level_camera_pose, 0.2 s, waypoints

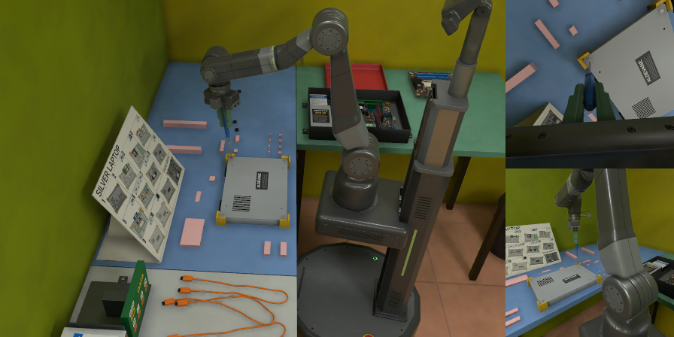R -87 978 1384, 10 99 -7, 84 -12 -53, 13. Base. Camera 1151, 0 65 76, 100 0 0
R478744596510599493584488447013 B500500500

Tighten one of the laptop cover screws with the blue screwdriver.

R478744597510599492556488418004
